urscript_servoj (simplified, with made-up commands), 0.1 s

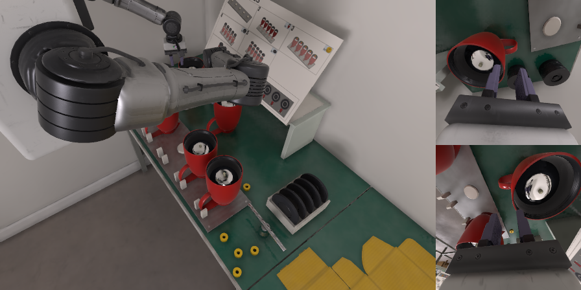R joints 66 -2 -105 65 73 -69 -12, 491 90 992, -1 0 -100, 100 -9 -1, 31. L joints 61 55 -95 84 75 -61 98, 495 394 991, -1 0 -100, -90 44 1, 31. Torso joints 593. Base. Camera 22 -568 1691, 37 51 -78, 81 -59 0
right: servoj([1.1548, -0.0415, -1.8245, 1.1284, 1.2781, -1.2005, -0.2067])
right: rq_move(171)
left: servoj([1.0641, 0.9620, -1.6552, 1.4685, 1.3088, -1.0582, 1.7072])
left: rq_move(171)
set_torso([0.593])
set_base([0.000, 0.000, 0.0000])

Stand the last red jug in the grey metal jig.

right: servoj([1.1434, -0.0986, -1.8114, 1.0181, 1.2874, -1.1952, -0.2586])
left: servoj([1.0546, 0.9411, -1.6276, 1.4009, 1.3306, -1.0650, 1.8132])
